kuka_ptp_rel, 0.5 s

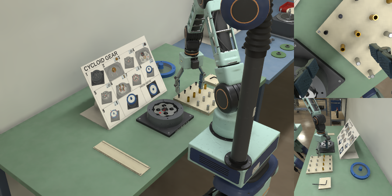R joints 25 30 -14 113 11 39 -15, 391 -261 77, 0 0 -100, -50 -87 0, 107. Torso joints 375. Base. Camera -492 1080 1064, 54 -64 -55, -76 -65 0

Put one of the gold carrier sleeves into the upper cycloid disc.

PTP_REL {A1 0.23, A2 0.62, A3 0.20, A4 0.15, A5 0.42, A6 -0.96, A7 -0.05}
GRIP(67.4)
